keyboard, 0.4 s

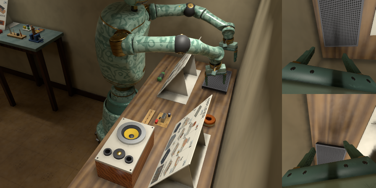R 462 858 1203, 19 98 5, -98 19 11, 91. L 607 833 1454, 19 98 -8, -71 19 67, 90. Base. Camera 963, 0 62 78, 100 0 0

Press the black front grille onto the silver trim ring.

R> d4 f32 w23 i5 e14 j3 L> a8 f49 w38 k1 q15 j3
